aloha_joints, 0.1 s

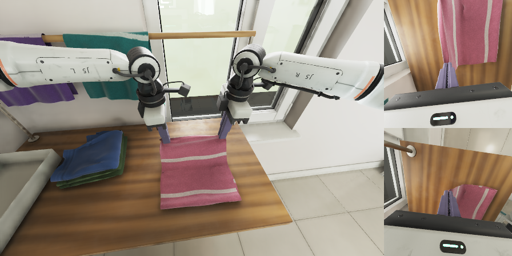R joints 98 29 -93 88 -85 84 -39, 524 -109 104, 9 8 -99, -99 -12 -10, 3. L joints 108 26 -106 93 -78 75 -18, 502 89 103, 11 -6 -99, -99 -13 -10, 2. Torso joints 272. Base. Head 0 42. Camera 153 0 468, 74 0 -67, 0 -100 0
[1.887, 0.462, -1.858, 1.631, -1.368, 1.314, -0.323, 0.02, 1.709, 0.513, -1.631, 1.538, -1.486, 1.463, -0.674, 0.02, 0.272, 0.000, 0.000, 0.000, 0.000, 0.733]

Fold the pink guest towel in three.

[1.942, 0.483, -1.875, 1.757, -1.381, 1.297, -0.224, 0.00, 1.735, 0.573, -1.627, 1.686, -1.502, 1.460, -0.578, 0.00, 0.272, 0.000, 0.000, 0.000, -0.002, 0.733]
